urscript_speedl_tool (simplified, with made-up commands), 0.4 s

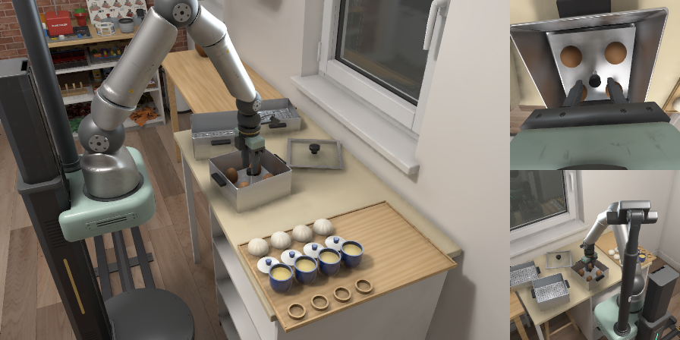R -22 747 1157, 0 100 0, 51 0 -86, 46. Base. Camera 837, 0 55 84, 100 1 0

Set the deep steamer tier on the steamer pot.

speedl(in_tool([0.000, 0.000, 0.061, 0.00, 0.00, 0.00]), a=5)
rq_move(149)
set_base([0.000, 0.000, 0.000])
